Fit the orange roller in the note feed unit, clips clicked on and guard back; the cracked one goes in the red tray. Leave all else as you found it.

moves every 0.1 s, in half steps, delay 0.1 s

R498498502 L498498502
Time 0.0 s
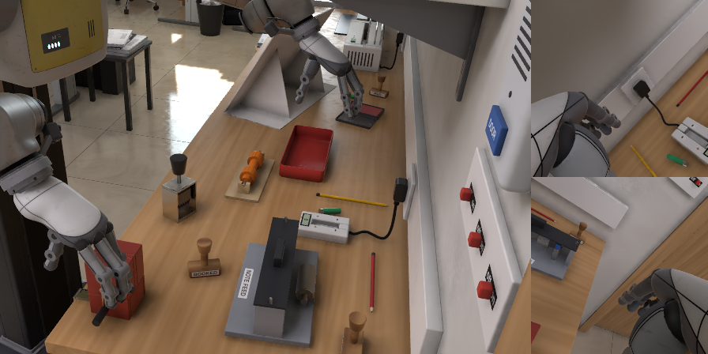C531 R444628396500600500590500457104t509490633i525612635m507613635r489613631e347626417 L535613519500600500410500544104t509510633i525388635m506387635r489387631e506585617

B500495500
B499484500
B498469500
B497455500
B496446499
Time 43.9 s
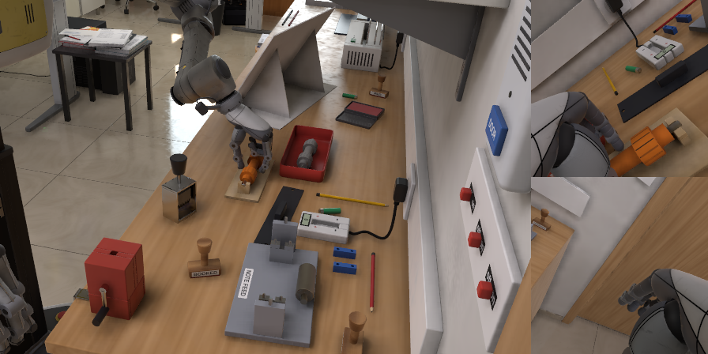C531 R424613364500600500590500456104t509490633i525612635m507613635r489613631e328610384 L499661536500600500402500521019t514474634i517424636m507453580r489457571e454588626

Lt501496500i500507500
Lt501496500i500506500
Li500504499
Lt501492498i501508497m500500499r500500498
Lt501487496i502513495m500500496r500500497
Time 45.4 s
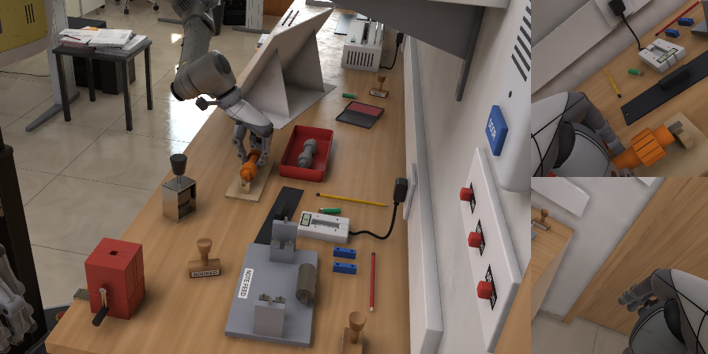C531 R424613364500600500590500456104t509490633i525612635m507613635r489613631e328610384 L499657536500600500402500521007t516466634i517433636m507453570r489455562e454586626

L506462442502498500500t501486496m500499498r500498499
L508476416t501486496e548536425
L511482403500498500500t501486496e551540410
L512480397t501486496e547538403
L510480394500498500500t501486496e544536397
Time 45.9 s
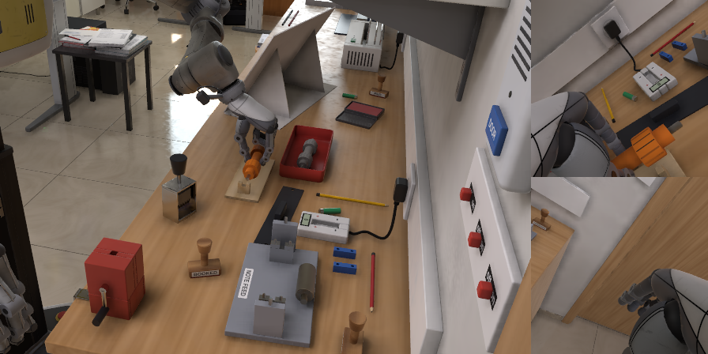C531 R425613364500600500590500456104t509490633i525612635m507613635r489613631e329611384 L501648517500600500402500520007t516466634i517433636m507452568r489453560e466593609

L508478394t501486496e540530393
L510480396500498500500t501486496e536524392
L510480394t501486496e532518390
L512480395498498498500t501486496e528510390
L512478397498498498500t501486496e524504392
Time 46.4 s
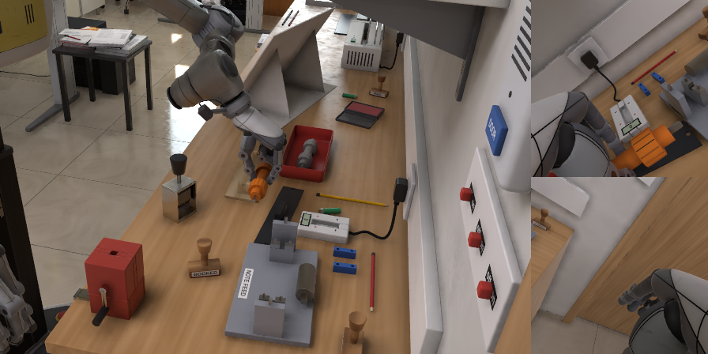C531 R424613363500600500590500456104t509490633i525612635m507613635r489613631e328610384 L505644490499600500402499518007t516466634i517433636m507452568r489453560e475598581

L512478397t501486496e520500391
L510480396498498500500t501486496e514496391
L510484396t500486496e508492390
L512488397498498498500t500486496e502488392
L512492397500498498500t500486496e498486392
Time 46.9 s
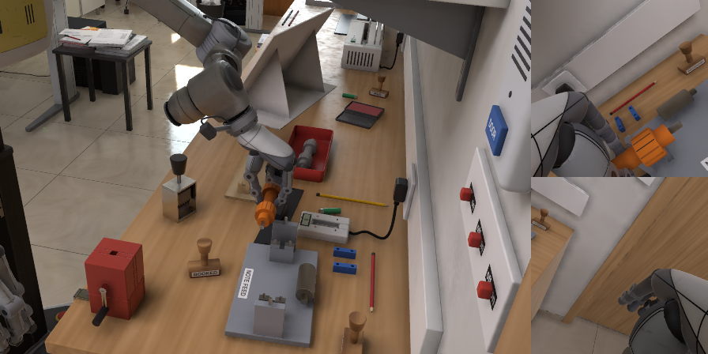C531 R424613363500600500590500456104t509490633i525612635m507613635r489613631e328610384 L508640462499600500401499516007t516466634i517433636m507452568r489453560e478597553

L511498403t500485495e492486397
L511504413498498500500t500485495e487488409
L509520432t500486496e481494428
L505540456t500486496e480506450
L502550478t500486496e480512470
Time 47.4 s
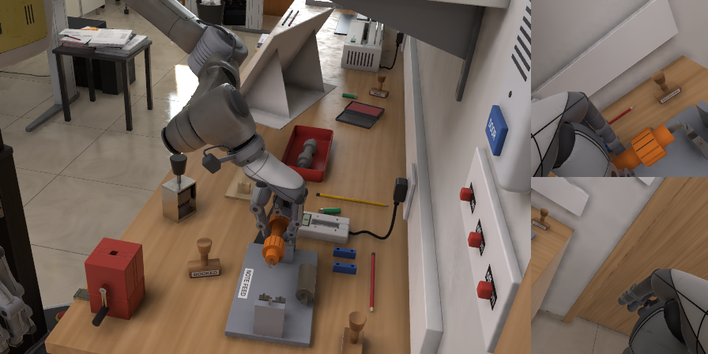C531 R424613363500600500590500456104t509490633i525612635m507613635r489613631e328610384 L511642439499600501401499515007t516466634i517433636m507452568r489453560e475595531

L500546494t500486496
L502530502t500486496
L500514504498500498500t500486496
Lt500486496
Lt500486496
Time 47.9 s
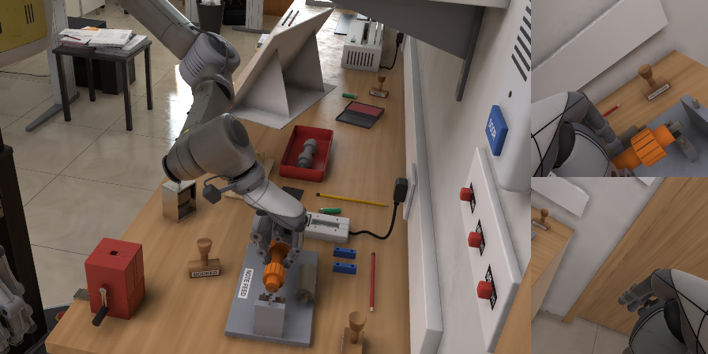C531 R424613363500600500590500456104t509490633i525612635m507613635r489613631e328610384 L511651437500600500401500515007t516466634i517433636m507452568r489453560e473597530

Lt500486496
Lt500486496
Lt500486496
L502496506t500486496
Lt500486496
L500498506t500486496
L498498504t500486496
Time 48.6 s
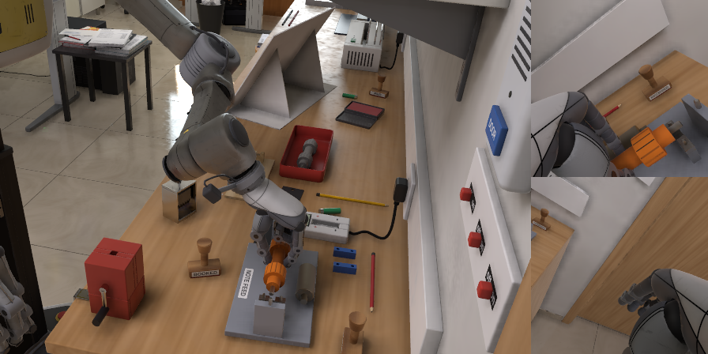C531 R424613363500600500590500456104t509490633i525612635m507613635r489613631e328610384 L512651437500600499401500515007t516466634i517433636m507452568r489453560e473597530

Lt500486496
Lt500486496
L500502502t500486496
L500506502t500486496
L500514504t500486496i503515495
L500518504t500486496
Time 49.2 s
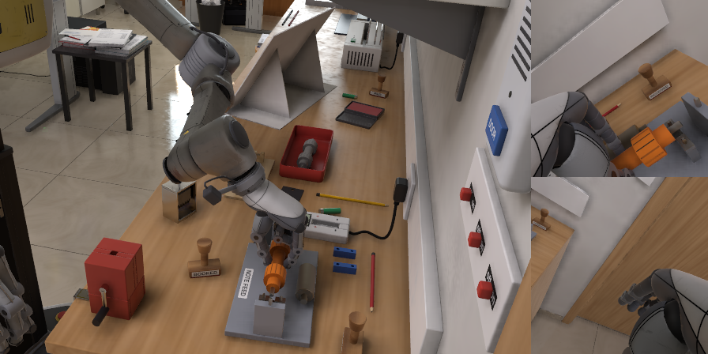C531 R424613363500600500590500456104t509490633i525612635m507613635r489613631e328610384 L512652437500600500401500515007t516466634i517433636m507452568r489453560e472598530

L500522504t500486496
L498518504t500485495
L498510502t500485495
L498502502t500486496
Lt500486496
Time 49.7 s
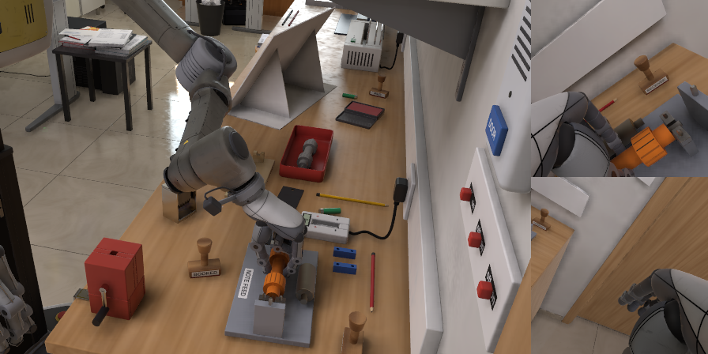C531 R424613363500600500590500456104t509490633i525612635m507613635r489613631e328610384 L512657437500600500401500515007t516466634i517433636m507452568r489453560e471599530

Lt500486496
Lt500489497i501511496
Lt500496499i500504499
Lt500501500i500499500
hold
Lt500501500
Lt500501500i500499500
Lt499503500i500498500
Lt499507500i500493500m500501503r500502503
Lt499508500i500493500m500501506r500503507
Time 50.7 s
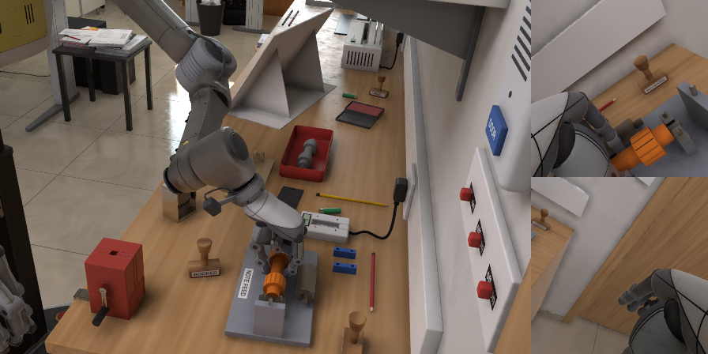C531 R424613363500600500590500456104t509490633i525612635m507613635r489613631e328610384 L512657437500600500401500515012t515469634i517430636m507452568r489453560e471599530

Lt499505500i499495500m500500507r500503507
Lm500500507r500501506
Lm499500506r500500505
Lm499500502
L500486502m500500502r500500502
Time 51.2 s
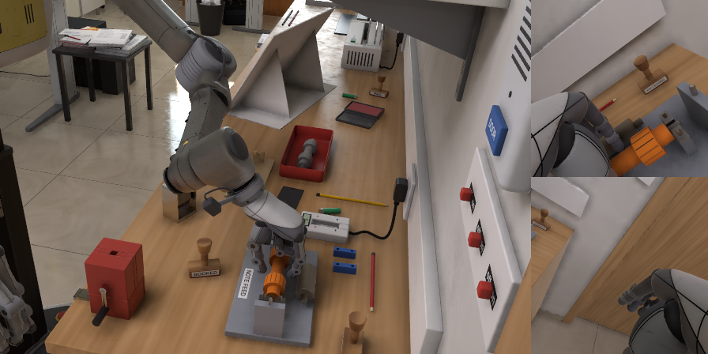C531 R424613363500600500590500456104t509490633i525612635m507613635r489613631e328610384 L512657437500600500401500515021t514475634i516423636m507453578r489456570e471599530

L500472504t500501500i500499499m500500502
L507456513t499504500i500496499
L518450525t499507500i500492500e525476516
L537460543t499507500e530476532
L554476558e527482542
